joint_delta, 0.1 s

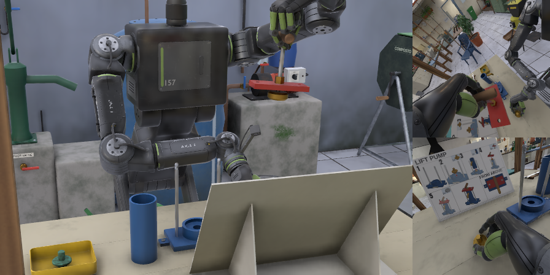R joints 44 8 -81 95 -14 -82 144, 510 91 34, 53 57 -63, 74 -68 1, 16, tips 15 25 124, 15 68 126, 6 44 74, -10 40 66, -22 39 59. L joints 114 22 -77 51 127 -98 -48, 518 95 446, -1 0 -100, 4 100 0, 0, tips 15 -41 123, 24 -53 124, 5 -50 123, -10 -43 56, -22 -42 51. Torso joints 405. Base. Camera 1591 -519 612, -89 35 -30, 36 93 1

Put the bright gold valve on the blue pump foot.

R500500500501500500500495t500506500i500494500m500500500r500500500l500499500 L502499501497501498500500t509469483i494524487m500503499r500501500l501501501 B500500500
